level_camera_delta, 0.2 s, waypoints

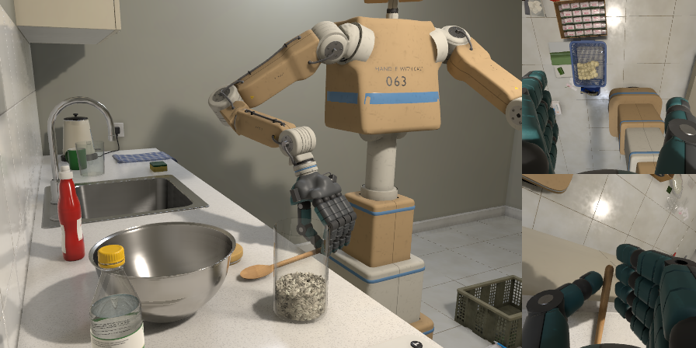R 168 406 1022, 29 93 -25, 69 -38 -61, 17, tips 0 -23 180, 43 20 184, 14 20 184, -14 20 184, -43 20 184. L 912 324 988, 0 100 0, -90 0 -43, 156, tips 0 97 180, 43 -93 183, 14 -93 183, -14 -93 183, -43 -93 183. Camera 425, 0 22 98, 100 0 0

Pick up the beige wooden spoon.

R505504497488504487501t500499500i500500500m500500500r500500500l500500500 L500500500500500500500
